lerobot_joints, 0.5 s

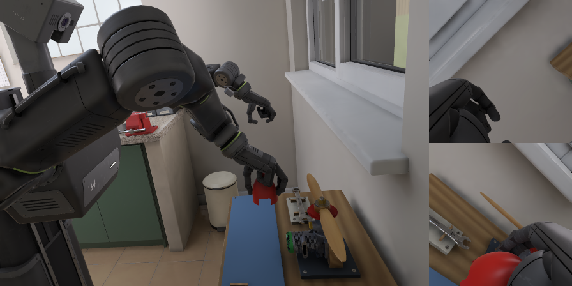R joints 118 12 -122 112 69 -69 115, 489 0 121, 1 0 -100, 99 -16 1, 49, tips 13 7 104, 20 68 105, 5 68 105, -9 35 47, -18 35 42. L joints 121 76 -119 109 79 -56 33, 526 353 177, 0 0 -100, -100 9 0, 15, tips 14 -20 90, 14 -58 91, 5 -37 62, -8 -34 55, -18 -33 50. Torso joints 685. Base. Camera 450 -599 448, -9 94 -31, 99 5 -15
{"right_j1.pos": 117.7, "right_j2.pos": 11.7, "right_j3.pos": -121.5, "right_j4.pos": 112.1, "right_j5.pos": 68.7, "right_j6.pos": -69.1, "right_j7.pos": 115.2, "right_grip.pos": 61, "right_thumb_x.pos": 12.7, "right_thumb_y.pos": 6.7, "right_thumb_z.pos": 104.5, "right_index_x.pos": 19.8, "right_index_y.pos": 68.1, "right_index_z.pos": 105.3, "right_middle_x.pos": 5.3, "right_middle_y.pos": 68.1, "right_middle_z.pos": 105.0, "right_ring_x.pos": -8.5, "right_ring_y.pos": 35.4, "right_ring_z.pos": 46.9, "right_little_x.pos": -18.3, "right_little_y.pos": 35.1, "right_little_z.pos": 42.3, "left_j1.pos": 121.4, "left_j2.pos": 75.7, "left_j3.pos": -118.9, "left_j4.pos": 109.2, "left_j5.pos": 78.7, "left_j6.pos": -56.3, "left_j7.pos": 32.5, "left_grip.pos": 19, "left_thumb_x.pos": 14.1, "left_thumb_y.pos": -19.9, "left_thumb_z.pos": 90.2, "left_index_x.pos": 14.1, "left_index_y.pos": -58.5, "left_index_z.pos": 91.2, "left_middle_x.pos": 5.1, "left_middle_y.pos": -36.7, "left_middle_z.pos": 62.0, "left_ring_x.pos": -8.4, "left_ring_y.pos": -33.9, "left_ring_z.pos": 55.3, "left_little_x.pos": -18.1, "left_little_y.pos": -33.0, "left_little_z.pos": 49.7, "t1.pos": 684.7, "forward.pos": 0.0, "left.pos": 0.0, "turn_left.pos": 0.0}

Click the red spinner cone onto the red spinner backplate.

{"right_j1.pos": 122.0, "right_j2.pos": 23.2, "right_j3.pos": -122.3, "right_j4.pos": 101.9, "right_j5.pos": 75.3, "right_j6.pos": -62.1, "right_j7.pos": 91.4, "right_grip.pos": 42, "right_thumb_x.pos": 14.1, "right_thumb_y.pos": 24.7, "right_thumb_z.pos": 102.4, "right_index_x.pos": 18.8, "right_index_y.pos": 58.7, "right_index_z.pos": 104.2, "right_middle_x.pos": 5.2, "right_middle_y.pos": 58.8, "right_middle_z.pos": 103.0, "right_ring_x.pos": -8.9, "right_ring_y.pos": 35.8, "right_ring_z.pos": 47.0, "right_little_x.pos": -18.0, "right_little_y.pos": 35.1, "right_little_z.pos": 42.2, "left_j1.pos": 121.4, "left_j2.pos": 75.7, "left_j3.pos": -118.9, "left_j4.pos": 109.1, "left_j5.pos": 78.7, "left_j6.pos": -56.4, "left_j7.pos": 32.5, "left_grip.pos": 19, "left_thumb_x.pos": 14.2, "left_thumb_y.pos": -20.4, "left_thumb_z.pos": 90.2, "left_index_x.pos": 14.1, "left_index_y.pos": -58.5, "left_index_z.pos": 91.2, "left_middle_x.pos": 5.1, "left_middle_y.pos": -36.6, "left_middle_z.pos": 61.4, "left_ring_x.pos": -8.5, "left_ring_y.pos": -33.2, "left_ring_z.pos": 55.4, "left_little_x.pos": -17.5, "left_little_y.pos": -33.0, "left_little_z.pos": 49.1, "t1.pos": 684.3, "forward.pos": 0.1, "left.pos": 0.1, "turn_left.pos": 0.0}
